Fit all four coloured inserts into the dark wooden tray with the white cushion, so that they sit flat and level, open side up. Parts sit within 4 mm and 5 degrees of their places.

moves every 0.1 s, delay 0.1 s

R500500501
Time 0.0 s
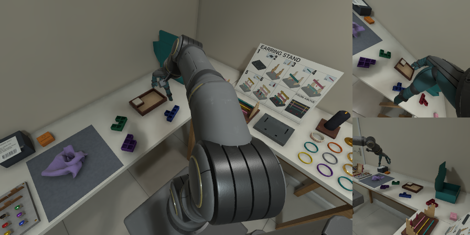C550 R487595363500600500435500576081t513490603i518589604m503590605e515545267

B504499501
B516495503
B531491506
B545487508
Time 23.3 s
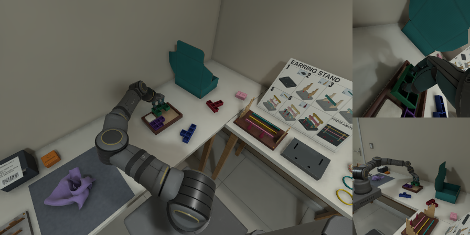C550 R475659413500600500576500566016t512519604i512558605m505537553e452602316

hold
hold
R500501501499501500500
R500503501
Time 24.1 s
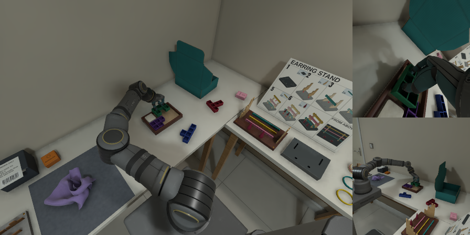C550 R475661413500600499577500564016t512519604i513559605m505537553e453603317

R500507500
R500508500
R501508500
R501507500
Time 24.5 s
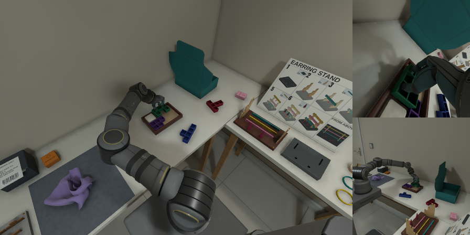C550 R475663413500600499577501564016t512519604i513559605m505537553e453604317

R501507500t502514496
R500507500
R500508500
R500506501
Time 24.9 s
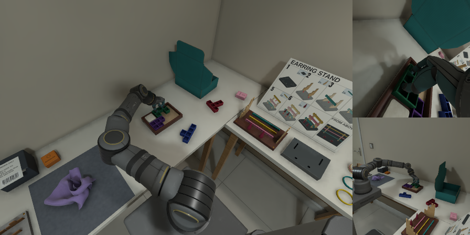C550 R475666413500600499577500564016t513520604i513559605m505537553e453605317

hold
hold
R500500500
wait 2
R500501500t501507499i501493499
Rt500499500i500499500
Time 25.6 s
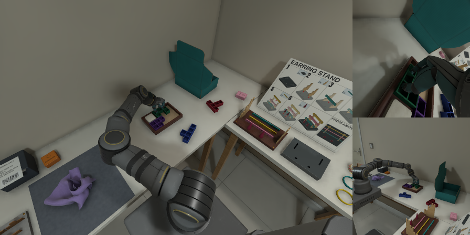C550 R475667413500600499577500564016t512520604i513559605m505537553e453606318

Ri500501500
Rt500499500i500502500
Rt500498500i500502500
Rt500497500i500503500
Rt500494500i500505500m500499503
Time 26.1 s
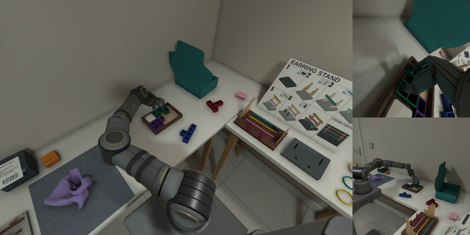C550 R475667413500600499577500564020t512517604i513562606m505537553e453606318

Rt500496500m500500505
Rm500500506
Rm500500505
R501498500m500500504
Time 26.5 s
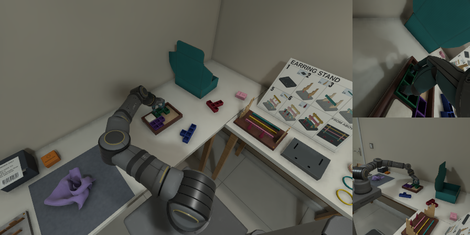C550 R475667413500600499577500564026t512513604i512566606m505537558e453606318

R501495500m500500503
R501487500
R500478500
R503473497500499500500m500500501
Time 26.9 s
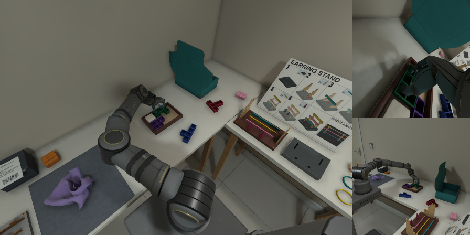C550 R475665413500600499577500564026t512513604i512566606m505537562e453605317

R508474492500497500500
R520480482500494500500e494479482
R531488470500491500500e492475473
R544494457500488500500
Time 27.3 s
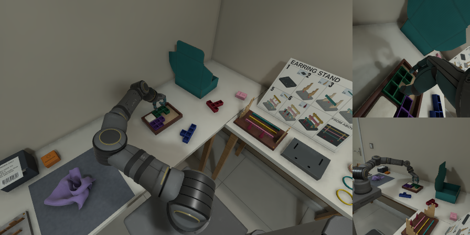C550 R478658410500600499574501567026t512513604i512566606m505537562e452599315

R552498448500486500500
R557500442500485500500
R559501440500484500500
R555504444499485499500
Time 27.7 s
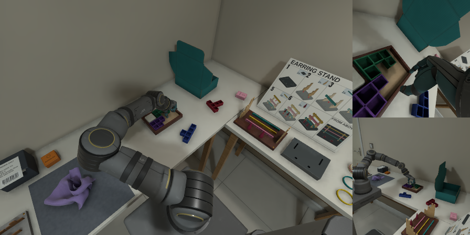C550 R494656395499600500563500578026t512513604i512566606m505537562e452585305

R550507450499487499500e562426498
R543512456498489499500e583430507
R535515463498491499500e599440513
R527514472499493499500
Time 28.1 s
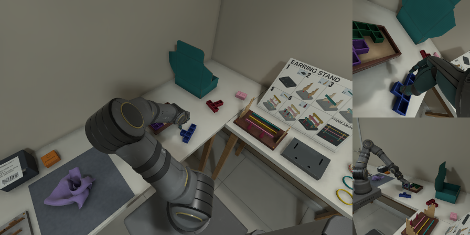C550 R509659378499600499551501586026t512513604i512566606m505537562e470560303

R516508485501495499500
R507504495
hold
hold
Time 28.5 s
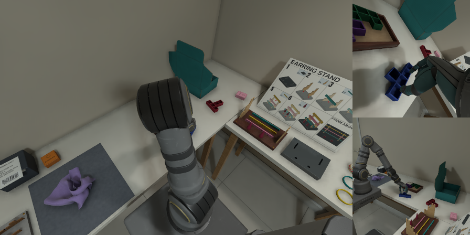C550 R514662373500600499546500589026t512513604i512566606m505537562e494549307

hold
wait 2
R500502500
R499505500
R500509500
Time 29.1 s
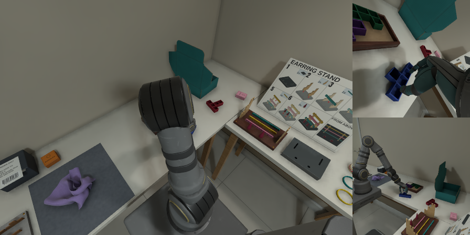C550 R515662373500600500546500589026t512513604i512566606m505537562e494550307

R500512501t500503500i500496499
R500514501t500505500i500494499
R500514501i500494500
R499511500t500504500i500496500
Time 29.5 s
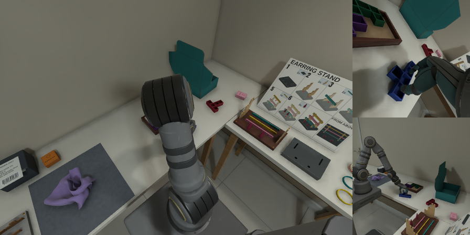C550 R514666373500600499546500589022t512515604i513562605m505537562e495551311

R499508500t500504500i500496500
Ri500496500
Rt501501500i501497500
Rt501506499i501492499m500500498
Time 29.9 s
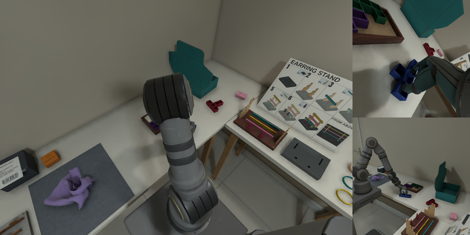C550 R514669373500600500546500589018t512518604i512560605m506537562e495552314

R500501500t502511498i502488497m500500497
Rt501513497i501487496
Rt501514497i502486496m500500497
R500498501m500500497
R500493501
R501484501m500500497
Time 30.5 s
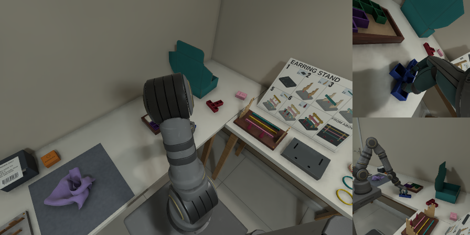C550 R514669373500600499546500589016t513519604i513558605m506537558e495552314

R500474501500499500500
R498469504500497500500
R495470508500493501500m500500498
R490479517500485501500
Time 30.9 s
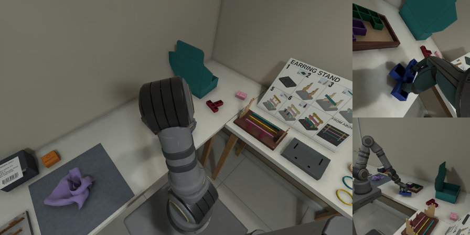C550 R514661373500600499545500589016t512519604i513558605m506537555e494550307

R487487526500477501500
R485494531500473500500m500501498
R484496533501472500500
R483498533501472500500
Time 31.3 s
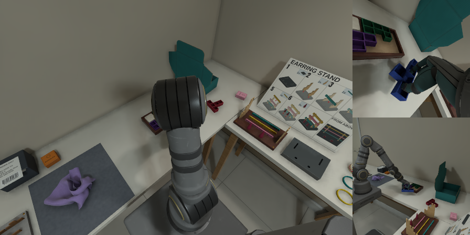C550 R510657381500600499523501597017t512519604i513558605m506538553e500548307

R482498535501470500500
R481499537500468501500
R479498541500465501500
R477498544501463502500
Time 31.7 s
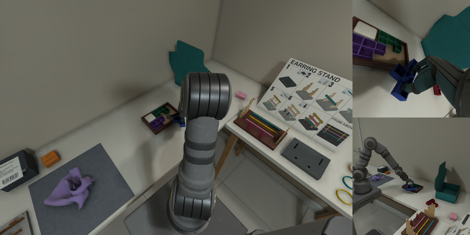C550 R505657391501600499490502599017t512519604i513558605m506538552e512551314

R477498546501462502500
R477499546501462502500
R481501540501467502500
R486505530501474501500
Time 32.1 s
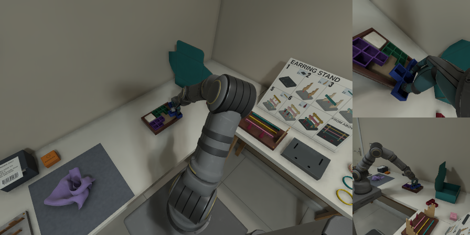C550 R497657405501600499450501587017t512519604i513558605m506538552e529560324

R491507519501483501500
R495507510
hold
hold
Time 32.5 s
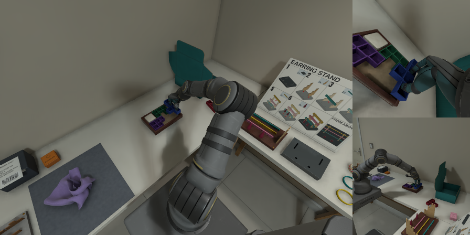C550 R495659412500600500435500576017t512519604i513558605m506538552e536571331

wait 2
R499501500t502514497i501487497
R499502501500501500500
R499503501500502500500
R499504501
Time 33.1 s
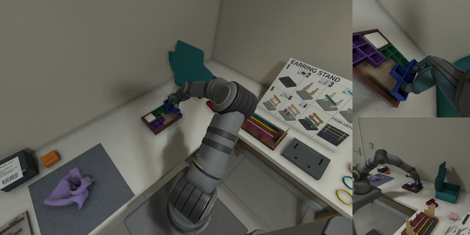C550 R494660412500600500435500576017t513519604i513558605m506538552e536572331

R499505500499502500500
R499506500
R499507500
R499507500500500500500
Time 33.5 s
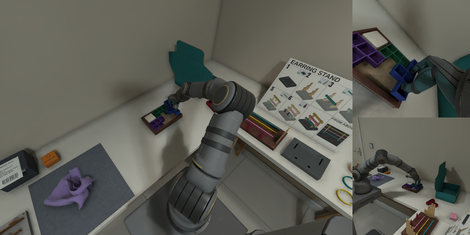C550 R494661412500600499436500577017t513519604i513558605m506538552e535572332

R500507500
R500507500
R500507500
R500508500
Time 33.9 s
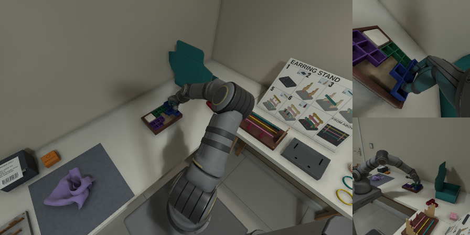C550 R494663412500600499436500577017t513519604i513558605m506538552e536573333

R500508500
R500508500
R500506500
hold
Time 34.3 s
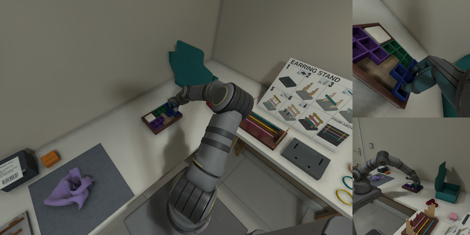C550 R494666412500600499436500577017t513519604i513558605m506538552e536575334

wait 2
R499501501t501510498i501491498
Rt500503500i500497500
Rt500499500i500501500
R500501500t500499500i500501500
Rt500498500i500502500
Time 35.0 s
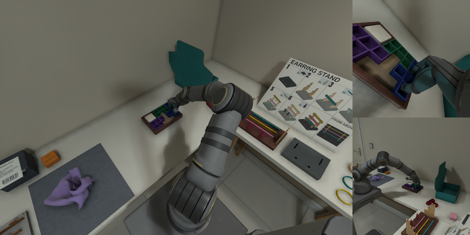C550 R494667412500600499436500577019t513517605i513559606m506538552e536575334

R500501500t500498500i500502500
Rt500494500i500506500m500499502
Rt500496500m500499505
Rm500498506
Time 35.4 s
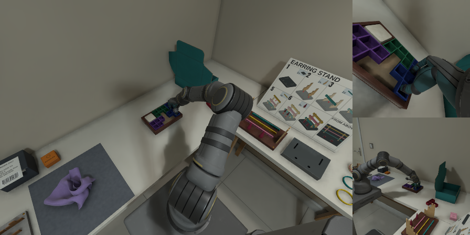C550 R494667412500600499436500577024t513514605i513563606m506537553e536575334

Rm500499506
R500497500m500500505
R500494500
R500486500m500500502
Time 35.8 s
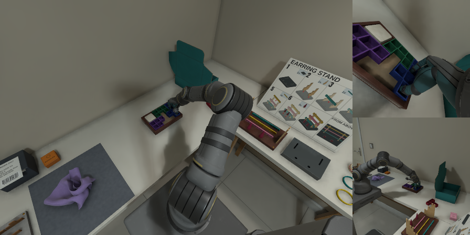C550 R494667412500600499436500577026t513512605i513566606m506536560e536575334

R500478500t500502500i500498500
R504474496500502500500t500505500i500494500m500500501
R510474491500504500500t500505500
R524481482500510500500t500505500i500494500
